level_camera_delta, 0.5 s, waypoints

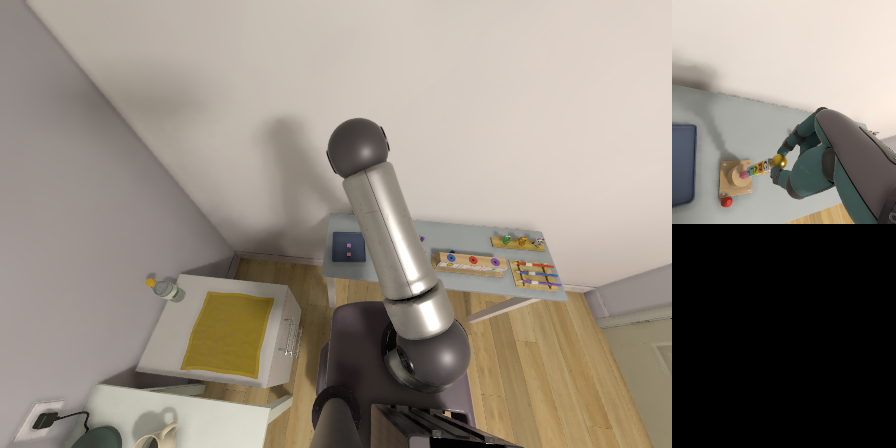R 212 810 433, 0 100 0, 60 0 80, 6, tips 15 32 124, 15 60 125, 7 45 62, -10 43 56, -22 42 51. Base. Head 5 59. Camera 998, 0 85 52, 100 0 0

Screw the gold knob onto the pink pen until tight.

R500500501500461500506t500496500i500504500m500500500r500500500l501499501 B500500500
